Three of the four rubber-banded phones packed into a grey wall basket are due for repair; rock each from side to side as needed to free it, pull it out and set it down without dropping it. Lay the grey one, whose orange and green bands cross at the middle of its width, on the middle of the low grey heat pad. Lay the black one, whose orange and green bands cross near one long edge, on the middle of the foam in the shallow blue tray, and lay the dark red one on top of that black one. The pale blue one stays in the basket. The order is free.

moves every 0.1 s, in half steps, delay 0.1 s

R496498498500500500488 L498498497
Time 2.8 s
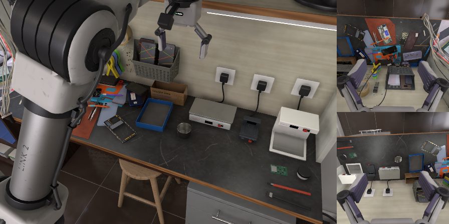C544 R510581386500600500407500538096e472533317 L365582454500600500407500537096e336532381

R495502503499496498500
R494508512498488494500
R489518530498474490500 L497500500
R480530548496458483500
R472544568491444477500
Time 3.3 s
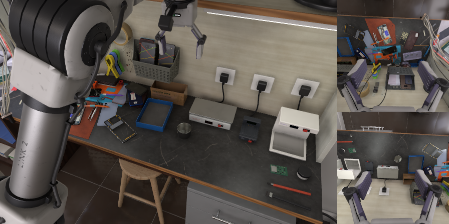C544 R509584390504600499404505526084e470533320 L366582454500600500407500537096e336532381

R467552582489432471500
R464558591488424469500
R465558593490422468500
R465560593491422470500
R465558593491422470500
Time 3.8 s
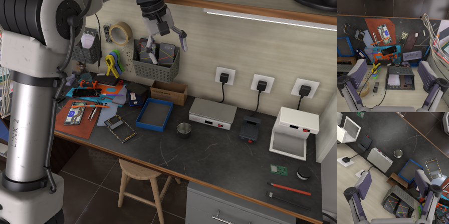C544 R501598412530595499410528466084e456535338 L365582455500600500407500537096e336532381

R468556593491422470500
R466556594489420471500
R466556594489420471500
R465554597489420471500
R465550597489420471500
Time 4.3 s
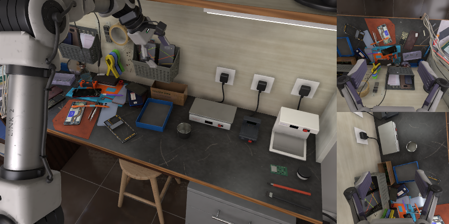C544 R493612436548586517461538416084e443543353 L365582454500600500407500537096e336532381

R464546598489420471500
R464542598489422471500
R463540601488422469500
R463538604490422468500
R463536604490420468500
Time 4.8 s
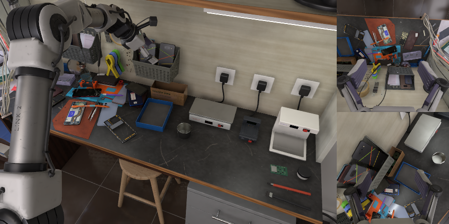C544 R483624462550577541532528409084e437555365 L365582454500600500407500537096e336532381

R463534601490422465500
R465532600492424464500
R466530592495430465500
R472524578497440468500
R477518558499454474500
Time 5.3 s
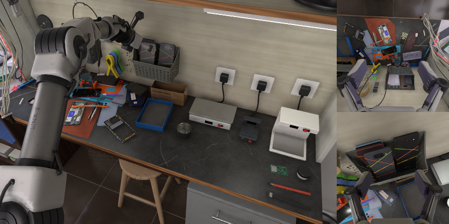C544 R474633487538568562584502446084e439572377 L365582455500600500407500537096e336532381

R484510536500468483500
R491504518500480490500
R499498506502492496500
R502498499
hold
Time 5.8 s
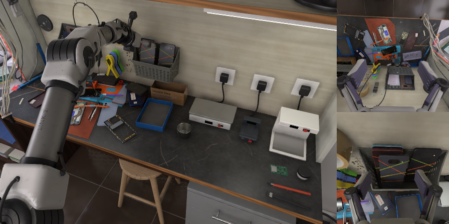C544 R471636494532565569593491464084e441581381 L365582454500600500407500537096e335532381

hold
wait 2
R500496493
hold
R500496493
hold
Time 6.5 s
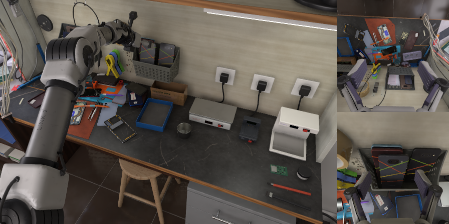C544 R471636494532565569593492464084e441580380 L365582454500600500407500537096e335532381

hold
hold
R503502500503500500500
R507508507
R513516515508500501500
R518522522511502502500
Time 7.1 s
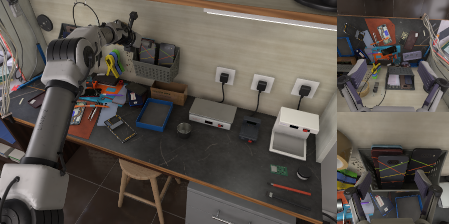C544 R472636494532564570593492464084e441581381 L365582454500600500407500537096e336532381

R517524525514502502500
R514522524514502502500
R511518519514500502500
R508512514511500502500
R504508509508500501500
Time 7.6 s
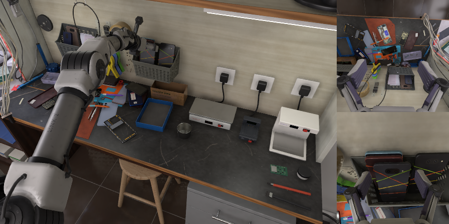C544 R476642501532558575593498462084e445592384 L365582455500600500407500537096e335532381

R503504505
hold
hold
hold
R498498494502500499476
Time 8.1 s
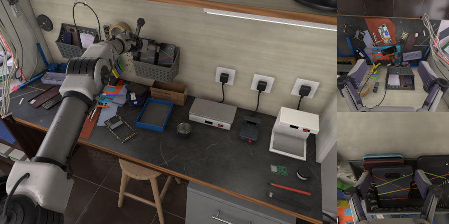C544 R476644504531555577593500462084e446597385 L365582455500600500407500537096e335532381

hold
hold
hold
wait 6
R500498493
hold
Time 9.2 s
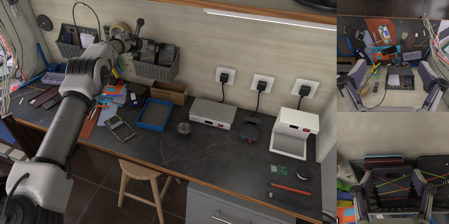C544 R476643504532555577593500462074e446597385 L365582454500600500407500537096e336532381

hold
R499492491
R498482490
R494466487499500498500
R492456486500500497500
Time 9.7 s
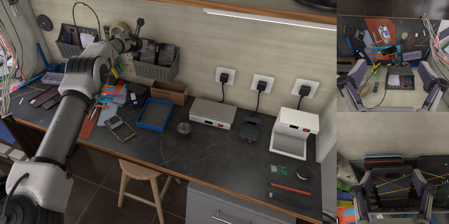C544 R476642503532554578593500462074e446595385 L365582455500600500407500537096e335532381

R492452481499500496500
R492450481
R492448481498500497500
R493450483500498497500
R495450482500498497500
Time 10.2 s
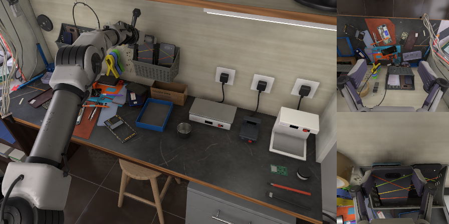C544 R475631501534553578593497462074e443585382 L365582454500600500407500537096e335532380

R493450480500500497500
R493450480500500497500
R493452483500500497500
R495464486500500497500
R496474491
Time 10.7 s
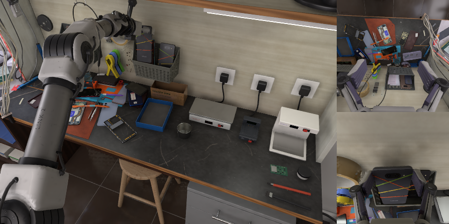C544 R473619499534550579593495463074e441576379 L365582454500600500407500537096e335532380

R498486494
hold
hold
hold
hold
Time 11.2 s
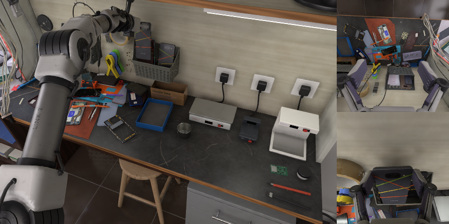C544 R473616498535550579593494463074e440574378 L365582455500600500407500537096e336532381

R505500482501506504500
R511506470498514511500
R521514449499528523500
R531520432498542533500
R540526418500554542500
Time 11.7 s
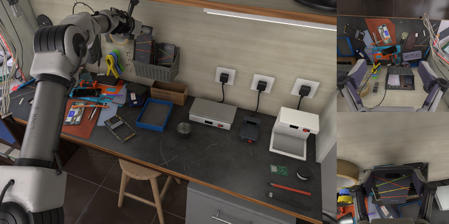C544 R476618492539554574587504451074e439570376 L365582455500600500407500537096e335532381

R549530410502562548500
R555532408505566550500
R556532409508568550500
R559530413508570550500
R561528416508572550500
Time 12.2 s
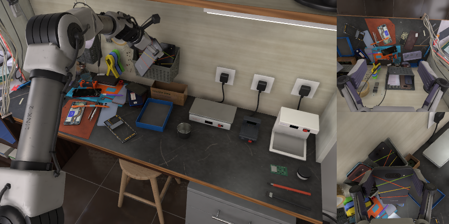C544 R488626471548570554542535416074e442561370 L365582454500600500407500537096e335532381

R562530418509572548500
R562530418509572545500
R562530420511572544500
R559532424511574544500
R557540428510576542500
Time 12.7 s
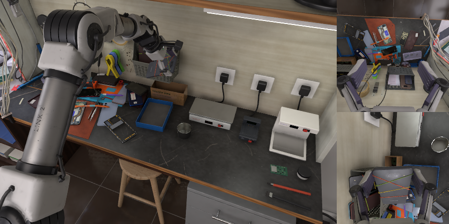C544 R504634451542585532471546416074e454558365 L365582454500600500407500537096e335532381

R555546435509576540500
R553550446511576536500
R554556455511576534500
R555564467512576531500
R553572478513578530500
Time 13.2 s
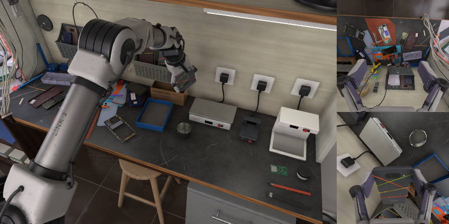C544 R518647438528595516414532461074e470563363 L365582454500600500407500537096e335532381

R554580489514578527500
R553588499516578523500
R551598511518578519500
R551606521521578517500
R544600525522570514500
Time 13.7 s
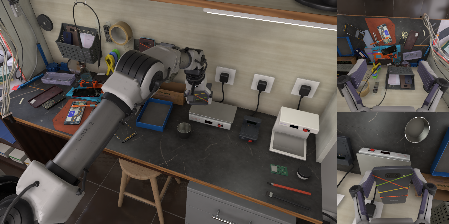C544 R532670438516598512405512529074e484584367 L365582454500600500407500537096e335532381

R537586525521558510500
R524562520516540506500
R512540514512526504500
R503516508507512500500
hold
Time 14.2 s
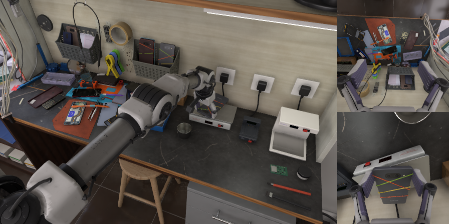C544 R540688443514597518424499565074e488610370 L366582454500600500407500537096e335532380

hold
hold
R497496495502500499500
hold
hold
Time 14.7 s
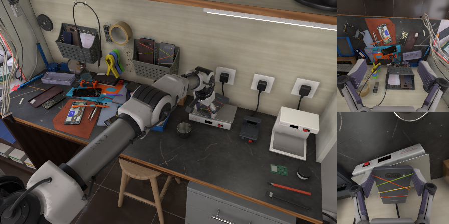C544 R540688443515597519424499565074e488612370 L365582454500600500407500537096e335532381

hold
hold
hold
R494494499
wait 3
R497502495
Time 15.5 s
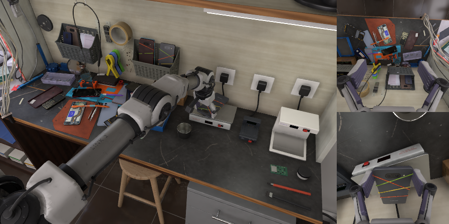C544 R539688444515597519424499565074e488611371 L365582454500600500407500537096e335532381

R498508494
R498516494
R499520496
R498520497
R497516495
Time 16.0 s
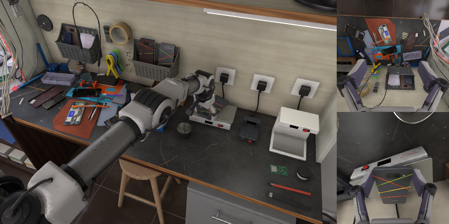C544 R540692443515597519424499565074e488615371 L365582454500600500407500537096e335532381

R497508495
R497502495
hold
R497498495500500497500
hold
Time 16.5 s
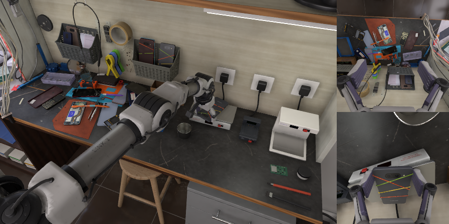C544 R540694443515597519424499565074e488618371 L365582454500600500407500537096e335532380

hold
hold
R497498495500500500514
R497496495500500500507
hold
R496494498
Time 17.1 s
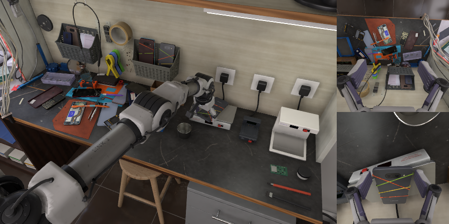C544 R540694443515597519424499565087e488617371 L365582454500600500407500537096e336532381

hold
hold
hold
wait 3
R495496493
hold
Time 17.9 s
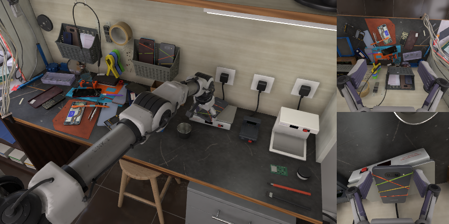C544 R540694444516597519424499565081e488618371 L365582454500600500407500537096e336532381

R495496493
hold
hold
R495490493
R493480493499498498500
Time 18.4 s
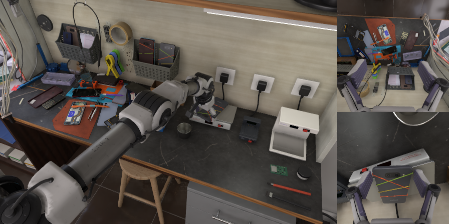C544 R540694443516597519424499565081e488617371 L365582454500600500407500537096e336532381

R491464494499490496500
R486452498497480492500
R481440504492466486500
R474438508489452481500
R469440515486438476500
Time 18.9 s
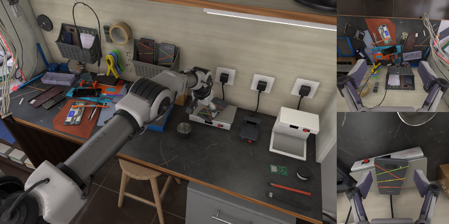C544 R538685443518596519416505555081e487605371 L365582454500600500407500537096e335532381

R465442517483428473500
R462444522482424471500
R457446523482424471500
R456446524484426470500
R456448524483426468500
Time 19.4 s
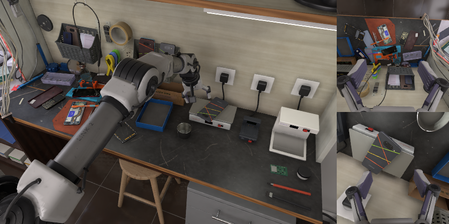C544 R529672449529594521405530496081e479590372 L365582454500600500407500537096e336532381

R457448525483426468500
R455450526483426468500
R455450526483426468500
R455452526484426467500
R457452530484426467500
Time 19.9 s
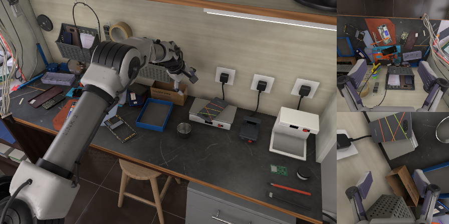C544 R519659456538588529439548436081e469579373 L365582454500600500407500537096e336532381

R460452533485428464500
R459456536485430461500
R460458537487430460500
R461460542486430459500
R463460548487430458500
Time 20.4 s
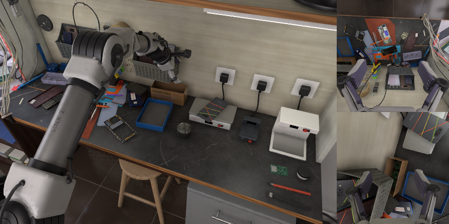C544 R508648465542580544505546411081e460572373 L365582454500600500407500537096e336532381

R463466552491432455500
R466468556492432454500
R465474558493432451500
R467478557496436452500
R471486552498442455500
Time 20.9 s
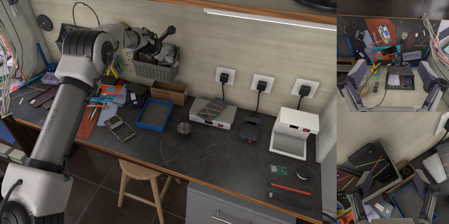C544 R499640479540568562569522431081e455573375 L365582454500600500407500537096e336532381

R475490544500452461500
R482494530501466473500
R488496518502478482500
R495498506501488492500
hold
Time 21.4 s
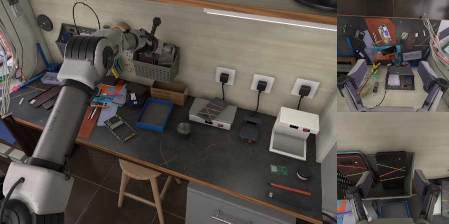C544 R494638489533558574592497461081e454578377 L365582455500600500407500537096e336532381

hold
hold
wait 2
R500500497
hold
hold
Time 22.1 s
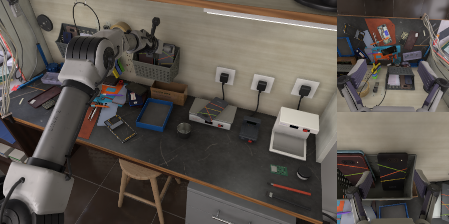C544 R494638490532558575593496463081e455578377 L365582454500600500407500537096e335532381

R499500496
hold
hold
R501500502502500499500
R504502509
R508508519506500501500
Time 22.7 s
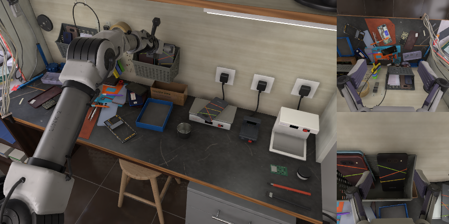C544 R494638490533557575593496463081e455579378 L365582454500600500407500537096e336532381

R511514526510502500500
R511516529512502499500
R508514526509500499500
R507510520509500499500
R506508513507500500500
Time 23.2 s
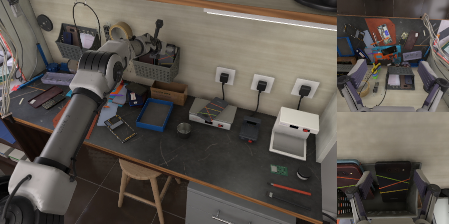C544 R497642498533553578593498462081e457590381 L365582455500600500407500537096e336532381

R505506507507500500500
R502502503
R500502500
hold
hold
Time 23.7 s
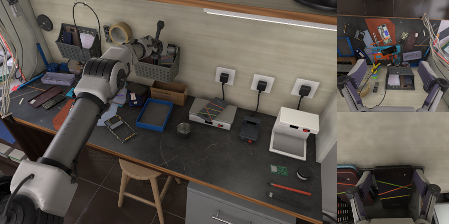C544 R498643500533550580593499462081e458597383 L365582454500600500407500537096e335532381

R498498494500500500479
hold
hold
hold
hold
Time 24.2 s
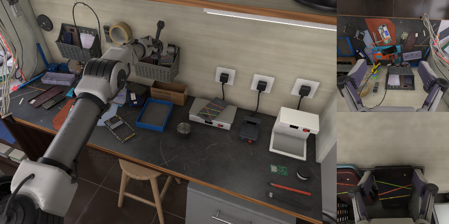C544 R498643500533550580593499462074e458597383 L365582454500600500407500537096e335532381

R498498494
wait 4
R497498492
hold
hold
hold
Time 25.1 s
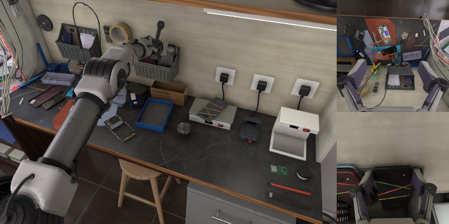C544 R498643500533550580593499462074e458596382 L365582454500600500407500537096e335532381

R496488491
R495474489
R492452486500500497500
R487436482502500496500
R486426480502500496500
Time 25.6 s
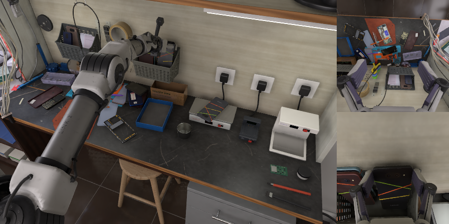C544 R497638499533549580593499462074e458592382 L365582455500600500407500537096e335532380

R486424480502500496500
R487426482502500496500
R490432482503500498500
R492446486503500498500
R494464487
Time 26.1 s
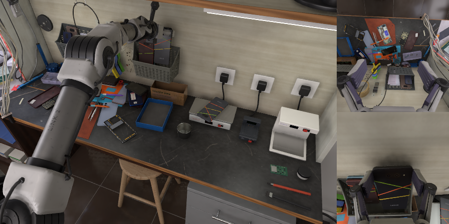C544 R495620496535546582593497462074e454577377 L365582454500600500407500537096e336532381

R496480491
R498492494
hold
hold
hold
